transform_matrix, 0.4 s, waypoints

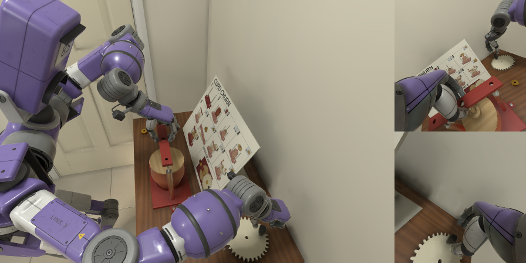R 693 -303 84, -3 -1 -100, 100 1 -3, 45, tips 15 16 124, 23 77 125, 6 77 125, -10 40 66. L 437 -38 227, 0 0 -100, -100 -1 0, 24, tips 15 -25 124, 24 -65 125, 7 -65 125, -10 -43 56. Base. Camera 430 -579 740, 15 72 -68, 98 -21 0
right matrix: -0.011 0.999 -0.033 0.693 1.000 0.011 -0.005 -0.303 -0.005 -0.033 -0.999 0.084; gripper: 0.045; thumb: 0.015 0.016 0.124; index: 0.023 0.077 0.125; middle: 0.006 0.077 0.125; ring: -0.010 0.040 0.066
left matrix: 0.008 -1.000 -0.002 0.437 -1.000 -0.008 -0.003 -0.038 0.003 0.002 -1.000 0.227; gripper: 0.024; thumb: 0.015 -0.025 0.124; index: 0.024 -0.065 0.125; middle: 0.007 -0.065 0.125; ring: -0.010 -0.043 0.056
base: 0.000 0.000 0.000

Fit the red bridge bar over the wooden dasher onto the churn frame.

right gripper: 0.046; thumb: 0.015 0.017 0.124
left matrix: 0.006 -1.000 -0.002 0.439 -1.000 -0.006 -0.003 -0.038 0.003 0.002 -1.000 0.220; gripper: 0.010; thumb: 0.018 -0.051 0.116; index: 0.022 -0.052 0.121; middle: 0.006 -0.053 0.121
